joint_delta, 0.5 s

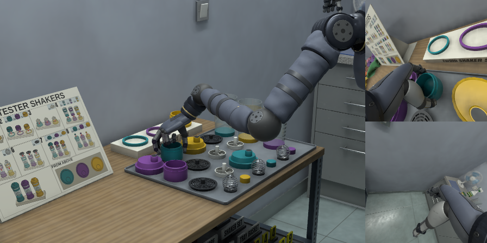R joints 100 19 -71 88 -116 98 -117, 589 -30 449, 0 0 -100, 100 0 0, 96, tips 15 -12 123, 21 106 124, 4 106 125, -13 107 122, -28 104 102. L joints -17 40 27 96 10 -79 65, 342 646 40, 0 -1 -100, -18 -98 1, 67, tips 15 -6 125, 24 -89 125, 6 -88 125, -10 -40 61, -21 -40 55. Torso joints 780. Base. Camera -1439 1007 738, 93 -21 -31, -22 -98 0

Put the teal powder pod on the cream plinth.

R501500500500501501500500 L655582442380523452489485t501470497i499514499m500516497r500499496l500499497 B500500500
